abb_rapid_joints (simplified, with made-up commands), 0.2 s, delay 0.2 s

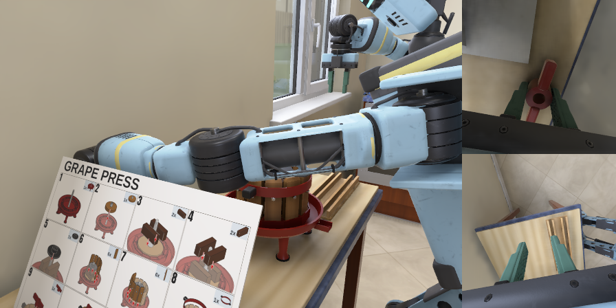R joints 143 63 -87 113 -67 108 -38, 413 -313 1113, -1 1 -100, -100 -5 1, 38. L joints 105 38 -83 33 86 -78 88, 649 488 820, 5 0 -100, 100 6 5, 36. Torso joints 403. Base. Camera -4 852 1264, 58 -76 -31, -80 -60 -1
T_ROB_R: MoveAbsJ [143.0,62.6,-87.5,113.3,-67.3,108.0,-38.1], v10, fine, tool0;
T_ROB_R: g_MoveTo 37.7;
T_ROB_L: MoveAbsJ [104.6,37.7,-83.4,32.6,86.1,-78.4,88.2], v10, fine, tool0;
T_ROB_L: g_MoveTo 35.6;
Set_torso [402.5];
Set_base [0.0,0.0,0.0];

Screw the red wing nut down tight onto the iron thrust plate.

T_ROB_R: MoveAbsJ [143.0,62.6,-87.4,113.4,-67.3,108.0,-38.1], v10, fine, tool0;
T_ROB_L: MoveAbsJ [105.1,38.4,-83.4,34.0,85.9,-79.0,88.8], v30, fine, tool0;
T_ROB_L: g_MoveTo 0.2;
Set_base [0.0,0.1,0.0];
